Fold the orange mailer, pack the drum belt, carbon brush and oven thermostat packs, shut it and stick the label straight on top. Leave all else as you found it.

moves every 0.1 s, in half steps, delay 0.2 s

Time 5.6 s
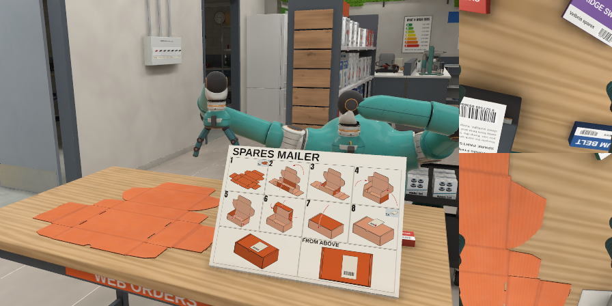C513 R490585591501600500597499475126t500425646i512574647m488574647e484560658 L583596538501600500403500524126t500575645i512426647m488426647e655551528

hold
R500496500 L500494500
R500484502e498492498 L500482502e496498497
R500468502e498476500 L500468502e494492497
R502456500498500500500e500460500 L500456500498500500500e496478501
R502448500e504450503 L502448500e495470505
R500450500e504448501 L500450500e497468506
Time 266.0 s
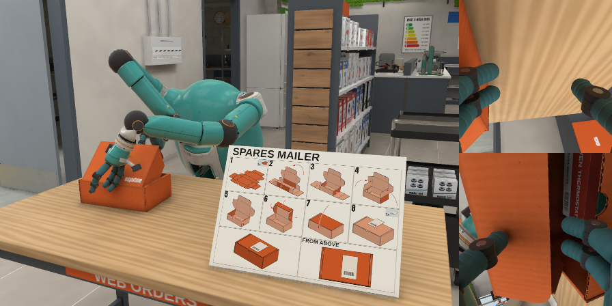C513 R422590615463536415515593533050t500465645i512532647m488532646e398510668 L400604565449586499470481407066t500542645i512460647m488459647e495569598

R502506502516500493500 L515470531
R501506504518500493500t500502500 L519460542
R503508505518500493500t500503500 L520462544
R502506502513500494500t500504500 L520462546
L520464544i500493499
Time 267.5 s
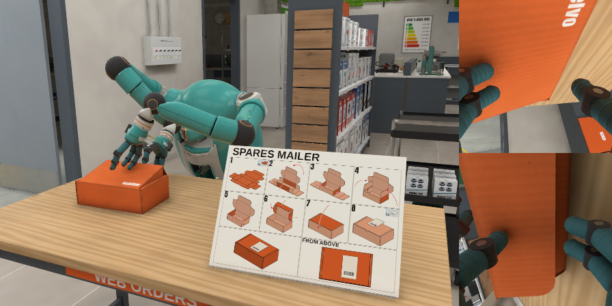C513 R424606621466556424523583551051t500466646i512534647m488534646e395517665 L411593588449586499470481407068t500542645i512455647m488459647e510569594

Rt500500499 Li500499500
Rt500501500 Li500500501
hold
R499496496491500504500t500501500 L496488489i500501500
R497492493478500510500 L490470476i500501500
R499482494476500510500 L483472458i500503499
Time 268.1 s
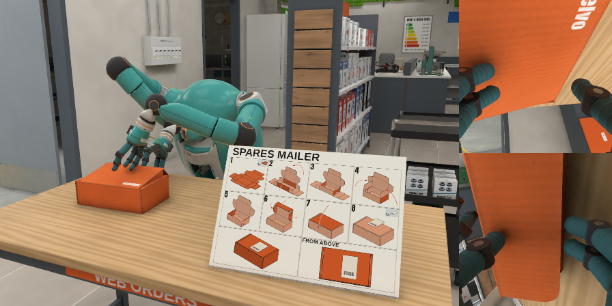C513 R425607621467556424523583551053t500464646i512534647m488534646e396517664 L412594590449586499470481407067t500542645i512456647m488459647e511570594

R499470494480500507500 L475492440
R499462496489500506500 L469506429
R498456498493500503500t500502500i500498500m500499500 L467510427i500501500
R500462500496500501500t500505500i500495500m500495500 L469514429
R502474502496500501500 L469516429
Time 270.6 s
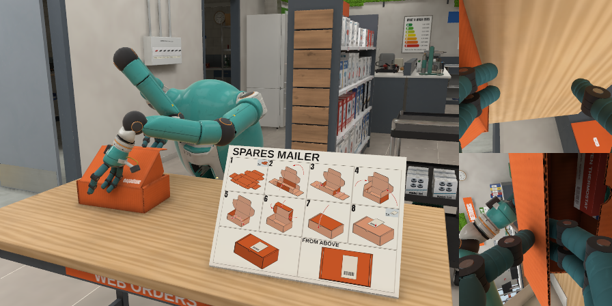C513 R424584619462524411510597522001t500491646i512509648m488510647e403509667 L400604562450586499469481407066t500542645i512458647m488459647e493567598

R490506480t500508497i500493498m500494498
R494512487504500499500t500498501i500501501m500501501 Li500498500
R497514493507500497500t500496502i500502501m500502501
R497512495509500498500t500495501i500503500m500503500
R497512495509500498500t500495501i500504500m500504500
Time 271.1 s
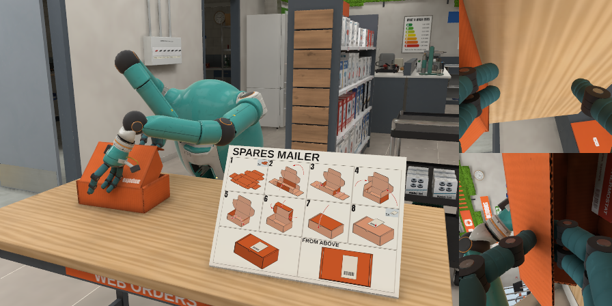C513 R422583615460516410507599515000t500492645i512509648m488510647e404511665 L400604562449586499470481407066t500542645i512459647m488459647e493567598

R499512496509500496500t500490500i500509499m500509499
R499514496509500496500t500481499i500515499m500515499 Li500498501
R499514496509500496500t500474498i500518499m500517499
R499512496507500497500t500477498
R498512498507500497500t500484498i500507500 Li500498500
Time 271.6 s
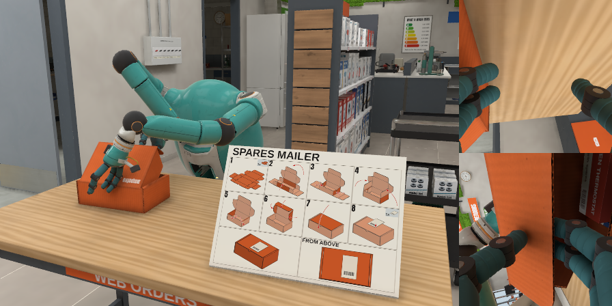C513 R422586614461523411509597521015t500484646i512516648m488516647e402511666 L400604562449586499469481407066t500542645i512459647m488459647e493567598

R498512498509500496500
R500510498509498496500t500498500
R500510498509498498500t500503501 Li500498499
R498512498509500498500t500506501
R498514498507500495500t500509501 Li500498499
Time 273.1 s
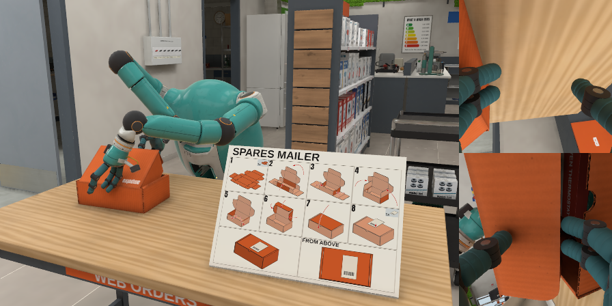C513 R422592614463536415515593533044t500470646i512531647m488531647e398511667 L400604562449586499470481407065t500542645i512462646m488459647e493567598

R499506496522500492500t500495500e458498521
R497506493527500489500t500494500m500504500 Li500491500
R495508495527500489500t500495500
R498520498520500492500 Li500490500
R502538500513500494500t500498500 Li500489500
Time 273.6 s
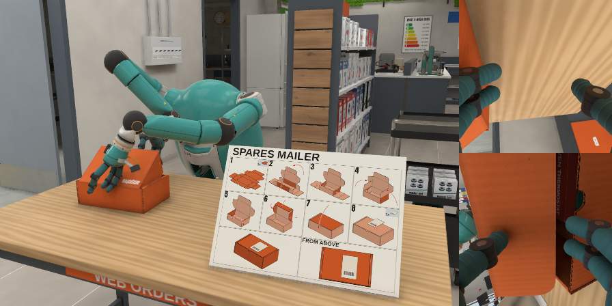C513 R422593614464546419519589542051t500466646i512535647m488534647e392510670 L400604562449586499470481407065t500542645i512462647m488459647e493567598

R502550502
R500550502 Li500488500
R501548506 L500506502
R502544509502500498500
R503530507
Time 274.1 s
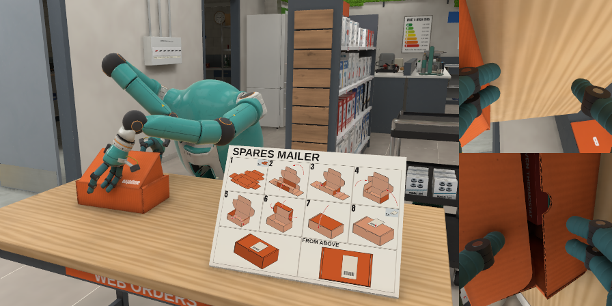C513 R423602616467557425523582552056t500463645i512536647m488536647e391515668 L400604561449586499470481407065t500542645i512460647m488459647e493567598

Rt500499501
Li500492499
Li500493499
R498502498
L502498509
L507490518i500493499
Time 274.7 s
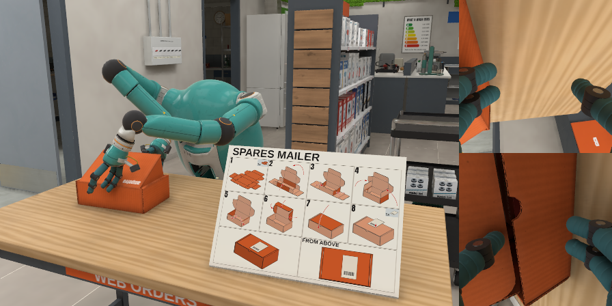C513 R423608617467557425523582553056t500463646i512536647m488536647e392520665 L400604562449586499469481407067t500542645i512458647m488459647e493567598

L511486527i500493499
L513488529i500494499
L513490529i500493500
L511492528
L513490531
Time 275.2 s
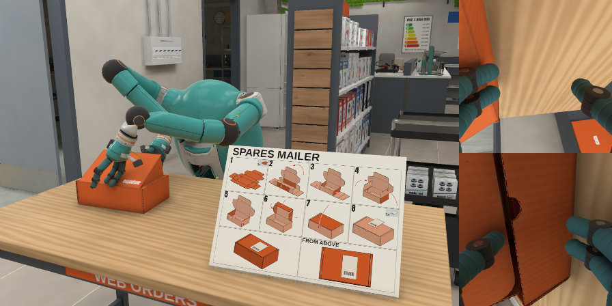C513 R423608617467558425523582553056t500463646i512536647m488536647e391520665 L402601566449586499470481407066t500542645i512460646m488459647e497568597

L512490533i500491500
R502498502t500498500 L515490531i500491501
R503496507 L513492531
R501496504t500497500 L508496524
Ri500499499 L504498511i500487500
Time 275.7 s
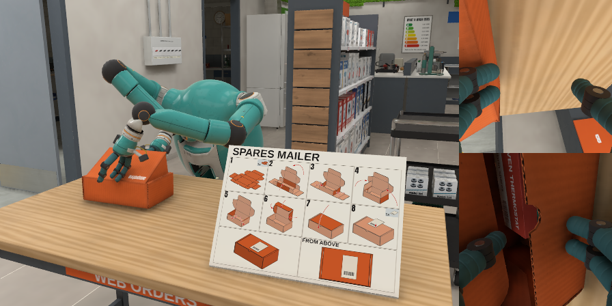C513 R424608618467558425523582553055t500464646i512536647m488536647e392520665 L405598573449586498470480407065t500542645i512461646m488459647e503569595

R499498496t500496500i500498499m500498500 Li500485500
L501500504i500484500
Li500483500
Ri500498500m500497500 L500504500i500482500
R499498496t500496501i500497500 L497508495i500481499
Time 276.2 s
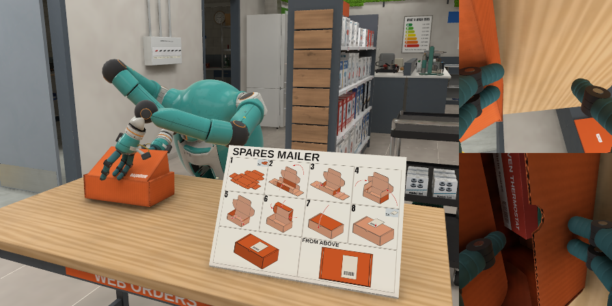C513 R424608619467558425523581553056t500464645i512537646m488537647e392519665 L406598575449586498470480407063t500542645i512464647m488459647e504569595

R500496502 L495512493i500481499
R504492511m500496500 L493512493
R508488514i500498500m500498500 L494510491i500485499
R507488516t500504500i500497500m500497500 L496508491i500490499
R507490518t500501500i500501500m500501500 L497508493i500495499
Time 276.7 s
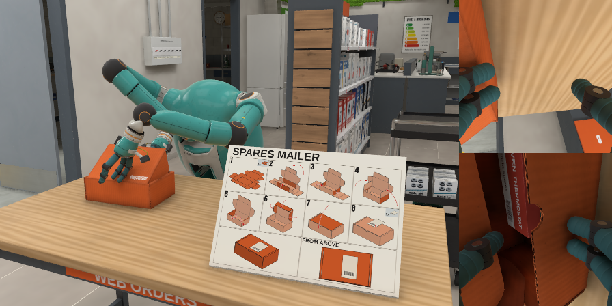C513 R424608620467558425523581553058t500462646i512536646m488537647e392519665 L405600573449586499470481407067t500542645i512456647m488459647e503570595

R507492518t500501500 Li500498500
R506496511 L500490502i500501500
Rt500498500 L503468507i500503500
R500498500 L510456522i500506500
L519458542i500508500
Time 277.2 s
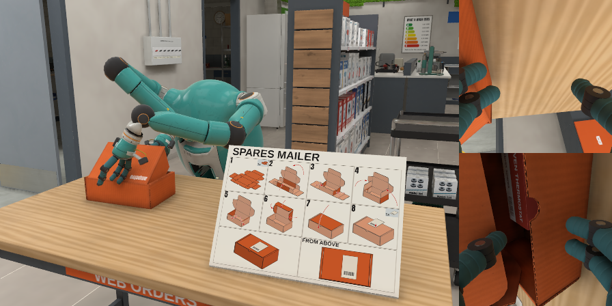C513 R427605625467558425523582553054t500465646i512535646m488535647e394517665 L404600572450586499470482407071t500542645i512449646m488459647e502569596

L525460553i500508500
R500502500t500499499 L524464555
L518478536
Rt500499500 L506492513
L500500502i500499501
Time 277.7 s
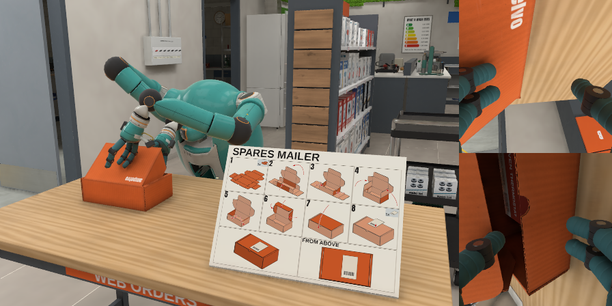C513 R427604625467558425523582553055t500463645i512535646m488536647e394517665 L409589583449586498470481407066t500542645i512459646m488459647e507566594

hold
Li500498501
R498498498
R497494495 L500504502
R497490493t500498501 L500506502i500497500
R497490493t500496501 L500508502
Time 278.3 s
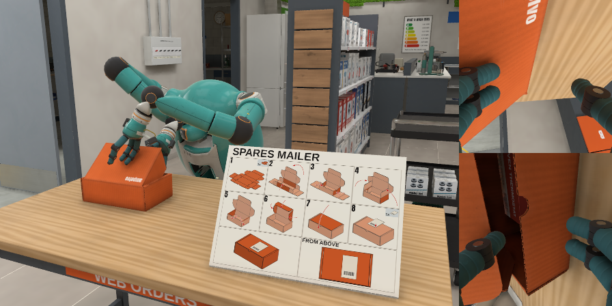C513 R427604625467558425523582553055t500464645i512535646m488536647e394517665 L410588585449586499470481407065t500542645i512460647m488459647e508565594

R496496491 L500508502i500495500
R494502487t500493501 L501508504i500494500
R494508487 L501506506i500494500
R494510489t500495500 L501504506i500493500
R497512493 L504508511
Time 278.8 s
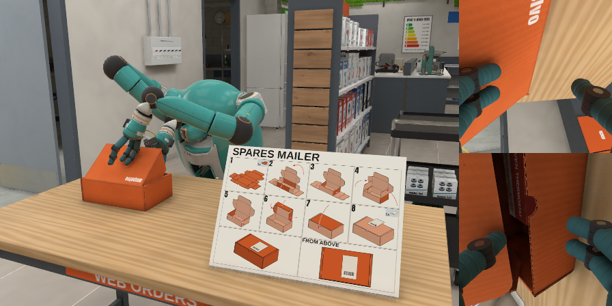C513 R426603623467558425523582553055t500464646i512536646m488536647e392516666 L410588585449586499470481407065t500542645i512462646m488459647e508566594

R500514498 L507512516i500492501
R502512502 L507516518i500491501
R503510507 L507518518i500490501
R504504509t500497500 L507520518
R504500511t500498500 L509520518i500489500
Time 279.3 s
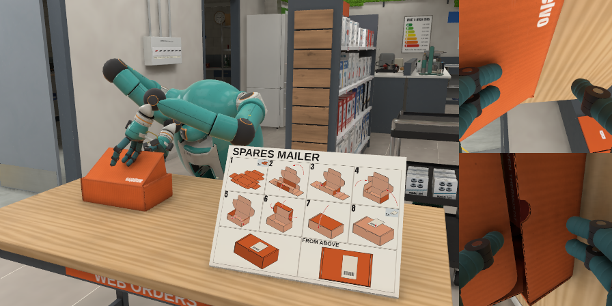C513 R425606622467558425523582553056t500462645i512536646m488536647e392519665 L411590588449586499470481407064t500542645i512462646m488459647e510567593

R502500509 L506516513
L503510507i500488500
Rt500497501 Li500487500
R500498498 Li500486500
R500498500 Li500485500
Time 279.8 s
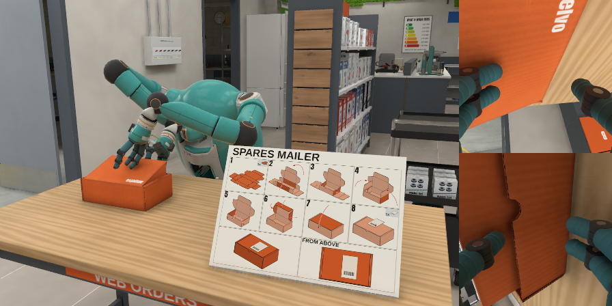C513 R426607624467558425523582553055t500463645i512536646m488536647e393520664 L412593591449586499470481407064t500542645i512463646m488459647e512570593

R506490511511502494500e499478514 L501514504
R513478527527504489500e486456532 L499524504i500485501
R511466527533502486500 L499526506
R503458519534500484500t500501500 L501524504i500493500
R494450511534500482500 L501522504i500496500
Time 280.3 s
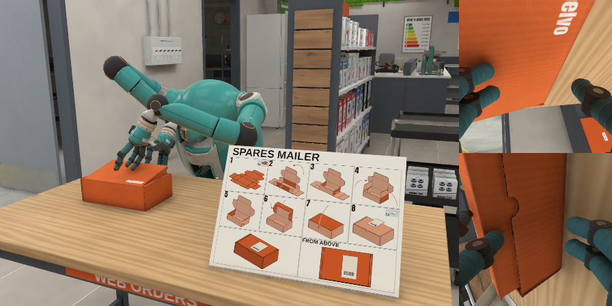C513 R428605627468566431528575560057t500461646i512536646m488536647e392515667 L413595592449586499470481407069t500542645i512454647m488459647e512571594

R493448507532498480500t500502499i500498500m500497500 L502522502i500498500
R487452504530498481500t500505499i500495500m500495500 L502520502i500501500
R477460506527498485500t500505500m500495500 L502524502i500501500
R452468507519498485500t500505500i500495500m500495500 L500524498i500501501
R424476512513498484500t500505500i500495500m500495500 Li500501501
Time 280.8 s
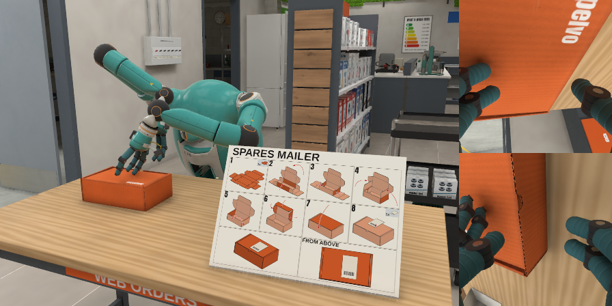C513 R427593631482588456538548579054t500463645i512534646m488534647e378505684 L413599593449586500470481407069t500542645i512453646m488459647e513573594

R410484516511498486500t500505500i500495500m500495500e427524584 Li500501502
R408486513508498487500t500505500i500495500m500495500e438526584
R408486513508498487500t500505500i500495500m500495500e446532580 L501506496i500502502
R408486515510498488500t500505500i500495500m500495500e455532575 L501486496
R408486515510498490500t500505500i500495500m500495500e465530567 L499468496i500502502
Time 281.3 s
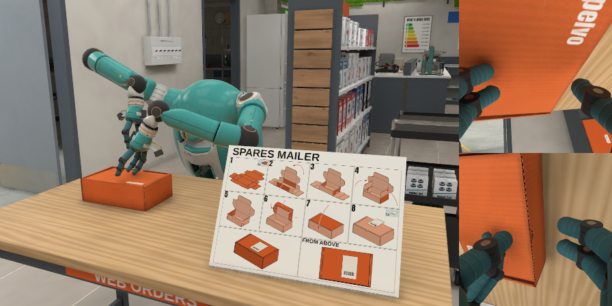C513 R408587636496595468542531585039t500471645i512527646m488527647e360510705 L413600594449586501469483406068t500542645i512456645m488459647e513573594

R410486516508498489500t500505500i500495500m500495500e473528560 L500456500i500502500
R410486516508500487500t500505500i500495500m500495500e478526553 L502470500
R412486516508500487500t500505500i500495500m500495500e484522542 L500488500
R441492511505498493500t500505500i500495500m500495500 Le496504501
R479498504t500505500i500495500m500495500
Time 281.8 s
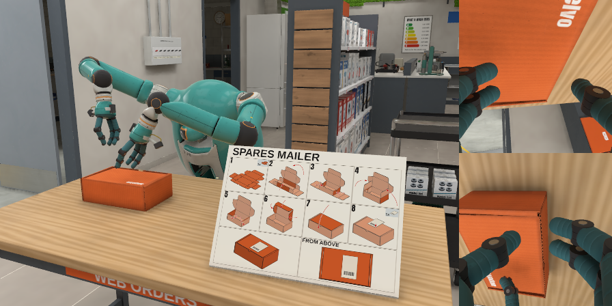C513 R383583641509597476544517588024t500478645i512520646m488520647e350518724 L413593593449586499470481407066t500542645i512458647m488459647e512569593

Rt500505500i500495500m500495500
Rt500505500i500495500m500495500
Rt500505500i500495500m500495500
Rt500505500i500495500m500495500
Rt500505500i500495500m500495500
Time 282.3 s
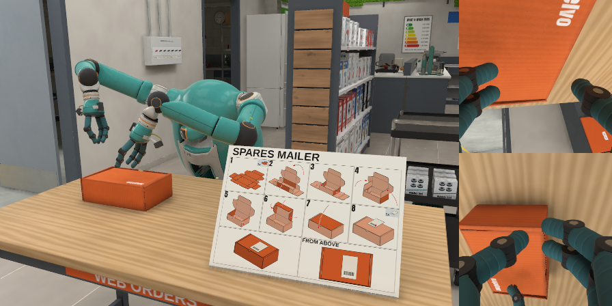C513 R376582643513597479544513589010t500486645i512513646m488512647e349520727 L413593593449586499470481407066t500542645i512459647m488459647e512570594

Rt500505500i500495500m500495500 L504500499498504498500t500496500i500504499m500504499
Rt500503500i500498500m500498500 L524498492491520494500t500488500i500512499m500512499
Rt500507497i500494498m500494498 L545496486483538491500t500488500i500512500m500512500
Rt500517491i500487494m500486493 L556496484482548488500t500497500i500502500m500502500
Rt500525484i500480489m500479488 L556496484482550488500t500487497i500510498m500510498
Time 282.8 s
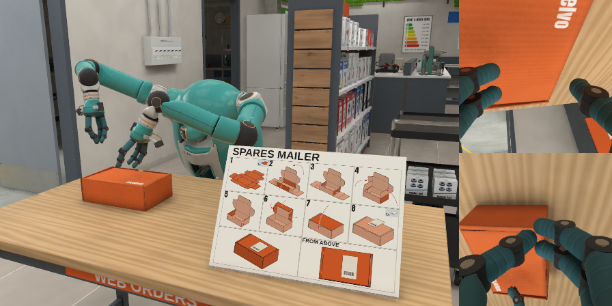C513 R376582643513597479544514589000t500493645i512507647m488506647e349520727 L414592593450587499466480408063t500540645i512461647m488461646e513569593

R498500500 L554496484481550490500t500498500i500502500m500502500
Rt500515491i500487493m500486493 L554496486483552491500t500487497i500511498m500511498
R500500500t500508496i500493497m500492497 L556496484486552489500t500503501i500500501m500499501
Rt500501499i500498499m500497499 L556496484485552491500m500499501
Rt500496501i500502501m500502501 L556496484487552492500
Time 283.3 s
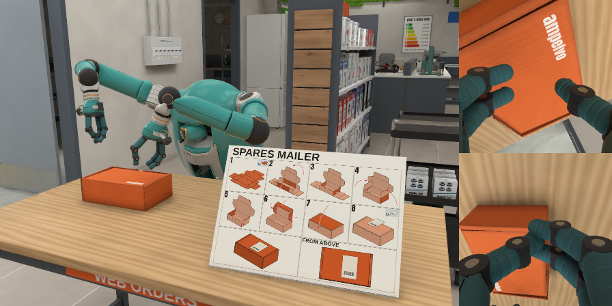C513 R376582642513597479544514589000t500499642i512502645m488502645e349520727 L429591589460591504428471437037t500526644i512472646m488473646e522565592

L554496484487552492500
L554496484489552494500
L556496484491552494500
L556496484491554494500
L554498484493554495500
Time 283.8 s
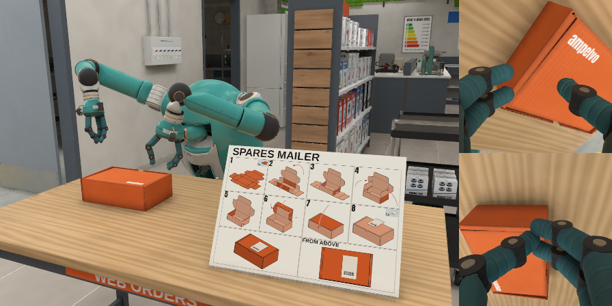C513 R376582643513597479544514589000t500495644i512504646m488504646e349520727 L446590584472595511404473488039t500529645i512473646m488473647e530562592

L554498484495554495500e526480503
L556498484495554495500e530472504
L556498484496554497500e531470506
L554498484498554498500e526472505
L554498484498554498500e527470507
